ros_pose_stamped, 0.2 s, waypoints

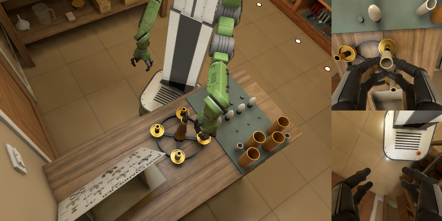R 172 -185 702, 0 0 -100, -8 100 0, 70, tips 18 -43 147, 18 43 147, -18 43 147, -18 -43 147. L 551 339 996, 0 0 -100, 58 82 0, 22, tips 18 18 147, 18 -20 147, -18 -9 144, -18 9 144. Base. Camera 1074 333 2029, -46 -16 -88, -46 88 8
right_pose: {position: {x: 0.1716, y: -0.1846, z: 0.7019}, orientation: {x: -0.041, y: 0.999, z: -0.002, w: 0.001}}
right_gripper: {position: 0.0699}
right_thumb: {thumb_x: 0.0184, thumb_y: -0.0434, thumb_z: 0.1469}
right_index: {index_x: 0.0184, index_y: 0.0425, index_z: 0.1468}
right_middle: {middle_x: -0.0184, middle_y: 0.0425, middle_z: 0.1468}
right_ring: {ring_x: -0.0184, ring_y: -0.0425, ring_z: 0.1468}
left_pose: {position: {x: 0.5506, y: 0.3386, z: 0.9959}, orientation: {x: 0.302, y: 0.953, z: 0.001, w: 0.000}}
left_gripper: {position: 0.0221}
left_thumb: {thumb_x: 0.0183, thumb_y: 0.0182, thumb_z: 0.1468}
left_index: {index_x: 0.0184, index_y: -0.0199, index_z: 0.1469}
left_middle: {middle_x: -0.0184, middle_y: -0.0086, middle_z: 0.1443}
left_ring: {ring_x: -0.0184, ring_y: 0.0089, ring_z: 0.1437}
base: {forward: 0.0000, left: 0.0000, turn_left: 0.000}

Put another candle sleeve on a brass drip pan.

right_pose: {position: {x: 0.1724, y: -0.1848, z: 0.7017}, orientation: {x: -0.041, y: 0.999, z: -0.002, w: 0.001}}
right_gripper: {position: 0.0707}
right_thumb: {thumb_x: 0.0184, thumb_y: -0.0432, thumb_z: 0.1469}
right_index: {index_x: 0.0184, index_y: 0.0429, index_z: 0.1468}
right_middle: {middle_x: -0.0184, middle_y: 0.0429, middle_z: 0.1468}
right_ring: {ring_x: -0.0184, ring_y: -0.0429, ring_z: 0.1468}
left_pose: {position: {x: 0.5492, y: 0.3409, z: 0.9945}, orientation: {x: 0.300, y: 0.954, z: -0.001, w: 0.001}}
left_gripper: {position: 0.0061}
left_thumb: {thumb_x: 0.0183, thumb_y: 0.0121, thumb_z: 0.1448}
left_index: {index_x: 0.0184, index_y: -0.0087, index_z: 0.1433}
left_middle: {middle_x: -0.0184, middle_y: -0.0075, middle_z: 0.1435}
left_ring: {ring_x: -0.0184, ring_y: 0.0090, ring_z: 0.1436}
base: {forward: -0.0003, left: 0.0005, turn_left: -0.001}
